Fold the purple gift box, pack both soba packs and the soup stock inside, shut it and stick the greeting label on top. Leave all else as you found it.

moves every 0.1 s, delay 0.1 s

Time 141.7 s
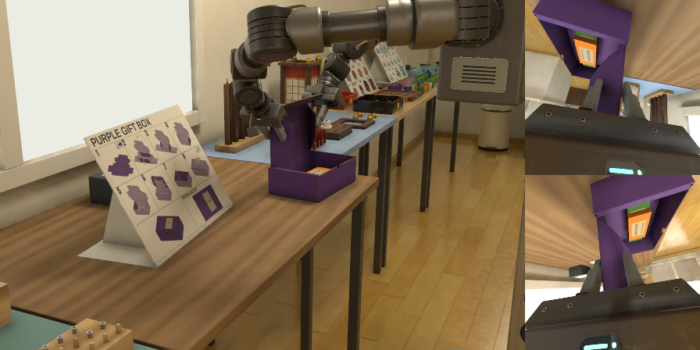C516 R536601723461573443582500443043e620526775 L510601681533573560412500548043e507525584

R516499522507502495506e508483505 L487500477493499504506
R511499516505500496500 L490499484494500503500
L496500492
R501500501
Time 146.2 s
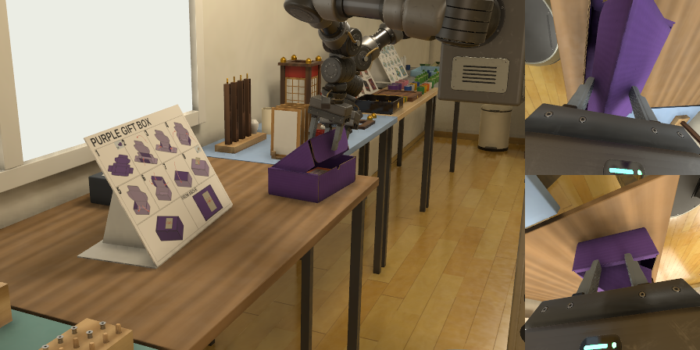C516 R553622721478590464585500448043e615526772 L543610691483598511416479551063e529508640

L501514499498500497500
L501511499496500494500
L504509496494500490500
L508508494492500487500
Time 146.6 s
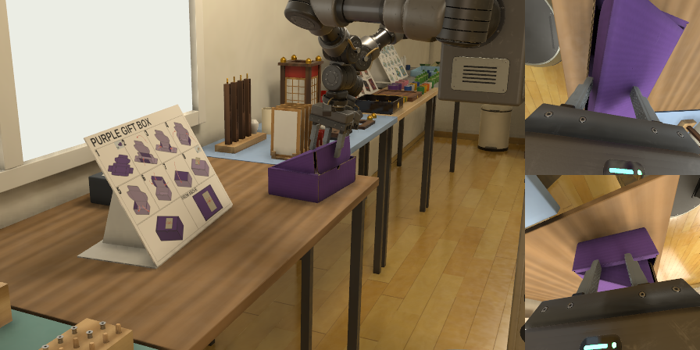C516 R553622721478591464585500448043e615526772 L544615690486599509416483551067e529512641

L508509494491500485500
L507510495491500486500
L504510497493500489500
L503510498495500492500
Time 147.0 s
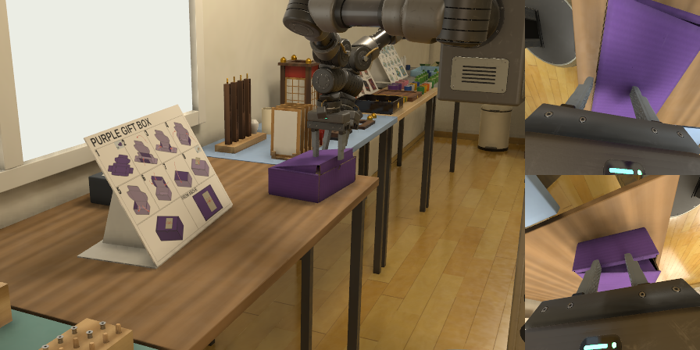C516 R553622721478591464585500448043e615526772 L547618688503600498415504552066e528516640

L501509499497500495500
L500509499
L500507500
L500505500
